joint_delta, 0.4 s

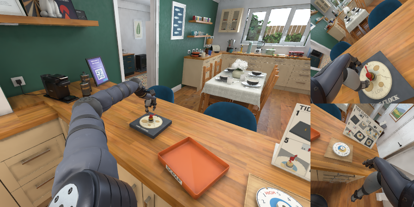R joints 116 29 -82 135 85 -98 105, 368 -50 243, 0 0 -100, 100 0 0, 96, tips 15 -12 123, 21 106 124, 4 106 125, -13 107 122, -28 104 102. L joints 127 88 -129 55 100 -53 -13, 449 768 113, 0 0 -100, -92 -39 0, 27, tips 15 -17 125, 15 -76 126, 6 -43 75, -10 -40 66, -21 -39 60. Torso joints 741. Camera 95 80 549, 44 78 -45, 87 -49 0

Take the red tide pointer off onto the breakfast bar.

L468498488499530535492487t500491500i500510500m499500500r500500500l499500500
